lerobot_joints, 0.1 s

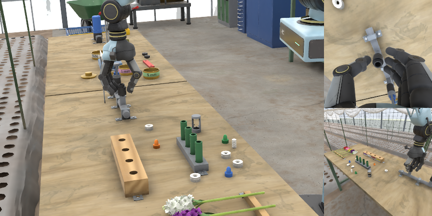R joints -12 48 -20 98 24 38 -10, 759 -26 103, 1 0 -100, 98 -19 1, 38, tips 0 -32 176, 30 29 178, 0 29 178, -30 29 178. Torso joints 575. Camera 567 1678 604, 3 -94 -33, -100 -1 -5
{"j1.pos": -12.4, "j2.pos": 48.3, "j3.pos": -20.0, "j4.pos": 97.5, "j5.pos": 24.1, "j6.pos": 38.0, "j7.pos": -9.9, "grip.pos": 25, "thumb_x.pos": 0.0, "thumb_y.pos": -31.5, "thumb_z.pos": 175.8, "index_x.pos": 30.3, "index_y.pos": 28.8, "index_z.pos": 177.8, "middle_x.pos": 0.0, "middle_y.pos": 29.5, "middle_z.pos": 178.2, "ring_x.pos": -30.3, "ring_y.pos": 28.8, "ring_z.pos": 177.8, "t1.pos": 575.2}

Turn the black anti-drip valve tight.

{"j1.pos": -7.5, "j2.pos": 47.2, "j3.pos": -13.2, "j4.pos": 97.5, "j5.pos": 16.1, "j6.pos": 36.6, "j7.pos": -30.7, "grip.pos": 24, "thumb_x.pos": 0.0, "thumb_y.pos": -31.5, "thumb_z.pos": 175.7, "index_x.pos": 30.3, "index_y.pos": 28.6, "index_z.pos": 177.8, "middle_x.pos": 0.0, "middle_y.pos": 29.8, "middle_z.pos": 178.2, "ring_x.pos": -30.3, "ring_y.pos": 28.6, "ring_z.pos": 177.8, "t1.pos": 575.2}
